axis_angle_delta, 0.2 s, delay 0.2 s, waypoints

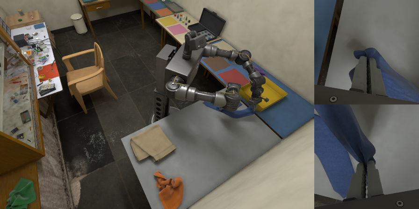R 456 14 887, 0 0 -100, -1 -100 0, 5. L 727 144 883, 38 -25 -89, -56 -83 0, 3. Base. Camera 284 -921 2038, -26 50 -83, 88 47 1

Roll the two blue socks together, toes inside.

right position: -2.2 -0.2 1.7; rotation: -0.17 0.93 0.33 0.2; gripper: 0.0
left position: -1.6 -1.0 1.7; rotation: 0.50 0.08 0.86 0.3; gripper: 0.0
base: 0.0 0.0 0.0
